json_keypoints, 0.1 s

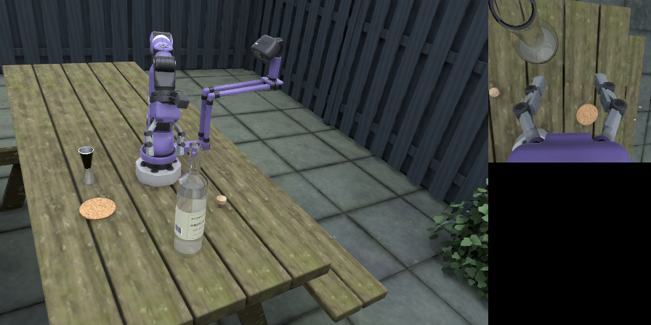R 310 -83 274, 48 -12 -87, 11 -97 19, 66. Camera 1058 -337 733, -73 46 -51, 46 88 14
{"arm": {"points": [252.8, -68.9, 378.5, 305.5, -41.1, 265.9, 315.2, -124.8, 282.4]}}

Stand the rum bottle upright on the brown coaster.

{"arm": {"points": [247.7, -42.3, 412.1, 315.1, -9.2, 309.2, 314.6, -94.7, 317.1]}}
